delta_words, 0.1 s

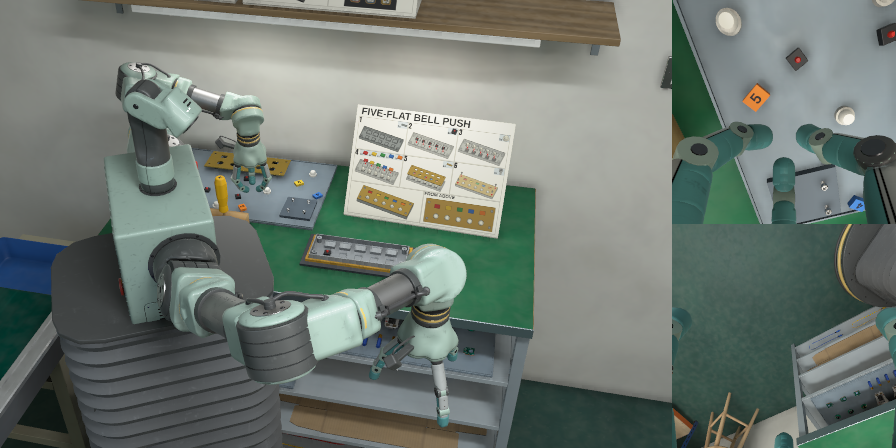R 147 977 872, 0 100 0, -30 0 96, 142, tips 0 -82 147, 71 41 147, -71 41 147. L -225 1175 1747, -1 100 10, -10 -10 99, 22, tips 0 19 147, 16 -9 146, -16 -10 146. Base. Camera 1254, 0 60 80, 100 0 0

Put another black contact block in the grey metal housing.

R right 0 L left 40 down 14 away 41 ccw 4 close 1t500500500i500500500m500500500 B500500500
